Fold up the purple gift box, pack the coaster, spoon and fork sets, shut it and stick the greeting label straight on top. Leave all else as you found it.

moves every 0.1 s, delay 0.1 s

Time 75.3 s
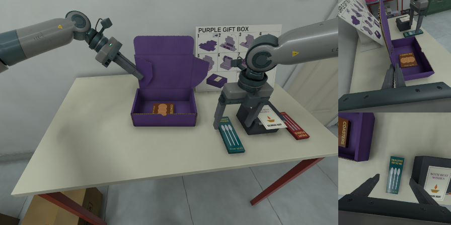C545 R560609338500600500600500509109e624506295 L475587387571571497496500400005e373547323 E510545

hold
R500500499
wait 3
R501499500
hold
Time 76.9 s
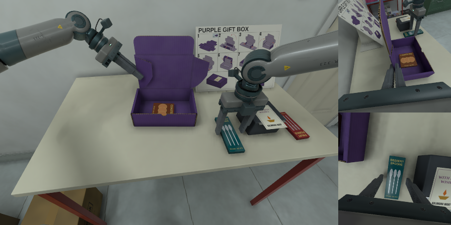C545 R560618338501600500600499508083e624512298 L475587387571571497496500400005e374547323 E510545

hold
hold
R500499499
hold
hold
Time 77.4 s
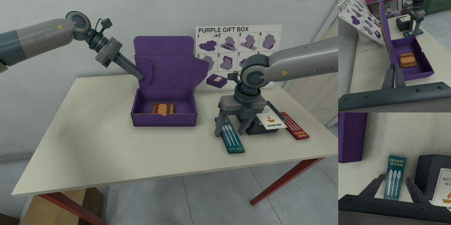C545 R560620338501600500600499508083e625513299 L475587387571571497496500400005e374547323 E510545

R500499499500500501460
R500499499500500501460
R500499499500500500460
R500499499500500500490
R500499499500500500490
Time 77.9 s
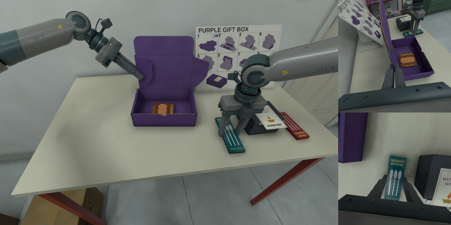C545 R560620338500600500600500508056e625513299 L475587387571571497496500400005e373547323 E510545

R501499499500500500490
R501492499
R501480499
R500462499
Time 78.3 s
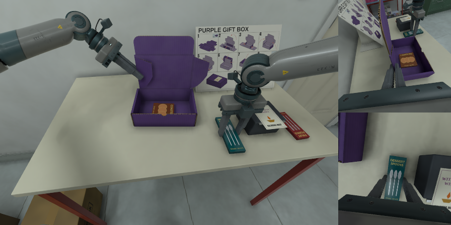C545 R560619338500600500600500508056e625513299 L475587387571571497496500400005e374547323 E510545

R499444500500499500500
R493437502500495500500e495472486
R483443507500488500500e486476495
R469459512500478500500e474485511
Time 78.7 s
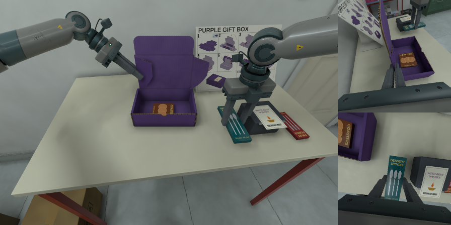C545 R559602339500600500599500511056e625506294 L475587387571571497496500400005e373547323 E510545

R454476520500469500500
R444489524500462500500
R438496527500458500500
R436498528501457501500
